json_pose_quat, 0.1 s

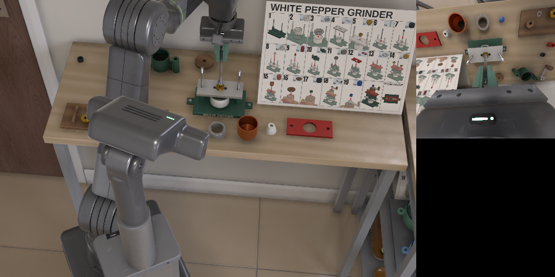R 396 -421 199, 0 0 -100, 49 87 0, 7. Base. Camera -630 86 1372, 54 -25 -80, -41 -91 1
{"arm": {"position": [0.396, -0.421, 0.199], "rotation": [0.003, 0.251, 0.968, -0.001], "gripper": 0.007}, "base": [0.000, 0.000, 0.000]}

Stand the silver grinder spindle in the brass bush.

{"arm": {"position": [0.396, -0.421, 0.189], "gripper": 0.000}}
